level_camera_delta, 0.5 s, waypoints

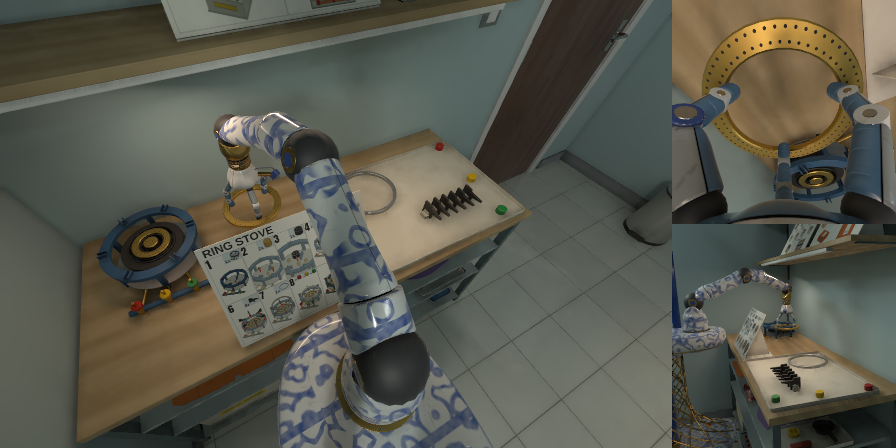R -262 659 599, -2 100 -3, -49 -4 -87, 106, tips 0 -62 147, 53 31 150, -52 30 150. Base. Camera 1600, 0 79 61, 100 0 0

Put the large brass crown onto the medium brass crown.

R501498500500501500536t500463488i546527474m454528474 B501524500
